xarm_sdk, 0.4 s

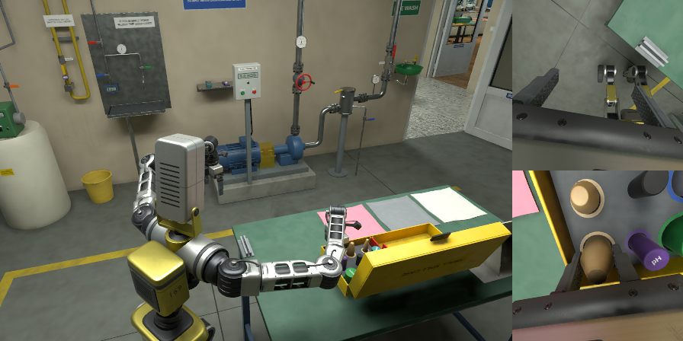R 552 -322 61, 6 -4 -100, -53 -85 0, 43. L 390 221 252, 0 0 -100, -21 -98 0, 110. Base. Camera -441 -740 1037, 66 57 -49, 64 -77 -2
right.set_servo_cartesian([552.3, -321.8, 60.9, 179.9, -4.1, -32.2])
right.set_gripper_position(330)
left.set_servo_cartesian([390.3, 220.7, 252.1, 179.9, 0.1, -12.0])
left.set_gripper_position(850)
base.move(0.0, 0.0, 0.0)

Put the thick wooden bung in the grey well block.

right.set_servo_cartesian([552.4, -321.9, 50.0, 180.0, -4.1, -32.1])
right.set_gripper_position(253)
left.set_servo_cartesian([390.2, 221.0, 252.2, 179.9, 0.1, -12.0])
